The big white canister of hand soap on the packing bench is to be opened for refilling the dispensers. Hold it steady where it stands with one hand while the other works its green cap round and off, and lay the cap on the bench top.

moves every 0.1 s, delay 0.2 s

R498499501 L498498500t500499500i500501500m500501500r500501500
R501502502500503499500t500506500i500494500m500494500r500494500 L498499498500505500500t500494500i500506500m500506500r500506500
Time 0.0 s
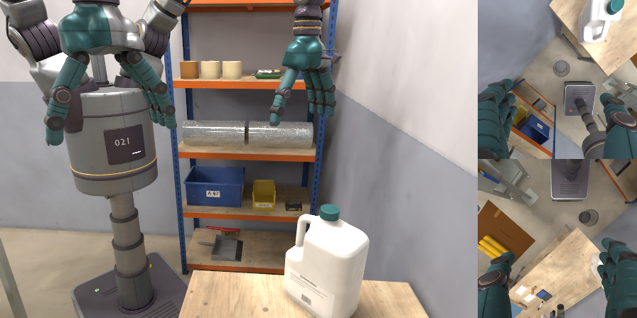C521 R432538413500600500576500565202t500381732i537616735m500616735r463616735e348392459 L551549494500600500424500435202t500620732i537383734m500383734r463383734e483404562

R506507505499508498500t500511500i500489500m500489500r500489500 L499500493500513499500t500488500i500512500m500512500r500512500
R513515508498516496500t500511500i500489500m500489500r500489500 L499502486500525499500t500489500i500512500m500512500r500512500
R521523512498524495500t500509499i500489499m500489499r500489499 L499504478500537499500t500491500i500511500m500511500r500511500
R529531516498531492500t500507499i500496499m500496499r500496499 L500506472501546498500t500493500i500511500m500511500r500511500
R535537519497536490500t500506500i500496500m500496500r500496500 L500507467501551498500t500494500i500511500m500511500r500511500
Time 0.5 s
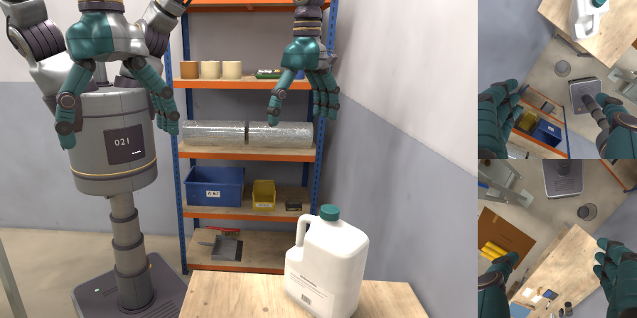C521 R436542415503600499585498552184t500392732i537604735m500604735r463604735e350392459 L551550490501600500410501456183t500608732i537396735m500397735r463397735e484405561

R538539520497538487500t500499501r500498501 L500506463501553498500t500494500i500511500m500511500r500511500
R539539521498538486500t500509503i500491501m500491501r500491501 L500507463501553498500t500493500i500511500m500511500r500511500
R540538520499538484500t500502500i500498500m500498500r500498500 L499507463501553497500t500492500i500511500m500511500r500511500e517526483
R541539520500538483500t500506500i500498500m500498500r500498500 L499506462500553497500t500491499i500511500m500511500r500511500
R541539519500537481500t500514501i500494501m500494501r500494501 L499506462500553497500t500491499i500512500m500512500r500512500
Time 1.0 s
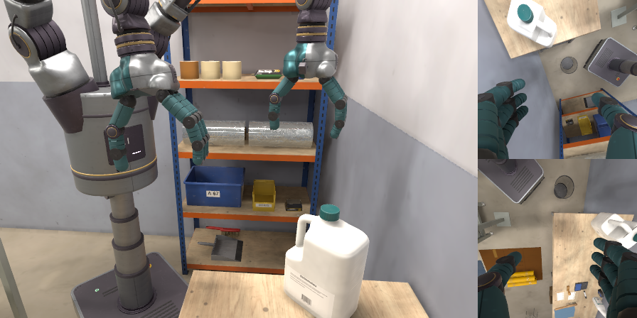C521 R455562424517598489598482489168t500400734i537595735m500595735r463595735e368394464 L552554472503600501411502545156t500598733i537414735m500414735r463414735e491414554

R541539518500536480500t500499499i500502500m500502500r500502500 L500506462500553498500t500490499i500512500m500512500r500512500
R541539517501535478500 L499507463500553497500t500490500i500512500m500512500r500512500
R542539515501534477500t500492498i500505499m500505499r500505499 L500507463500553497500t500489500i500512500m500512500r500512500
R541539514502533476500e562546528 L499507462500552497500t500489500i500512500m500512500r500512500
R541539514502531475500e556552519 L499506462500552497500t500488500i500512500m500512500r500512500
